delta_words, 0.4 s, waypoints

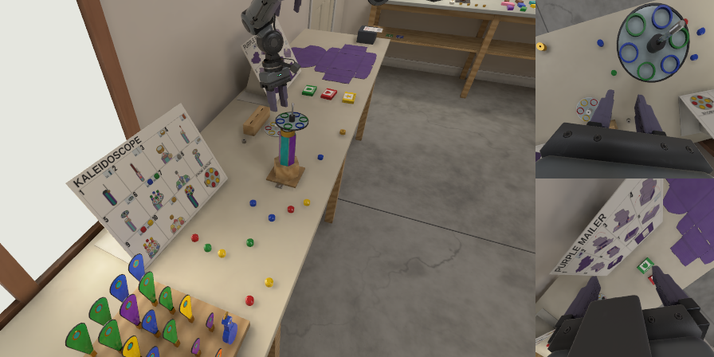R 80 407 1535, -11 98 15, 84 1 55, 94. L 35 568 1006, 15 98 -16, -75 0 -66, 38. Base. Camera 778, 0 67 74, 100 1 0

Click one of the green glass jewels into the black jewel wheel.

R right 0 L right 41 down 139 away 3 tipnear 5 ccw 11 tipright 5 B500500500
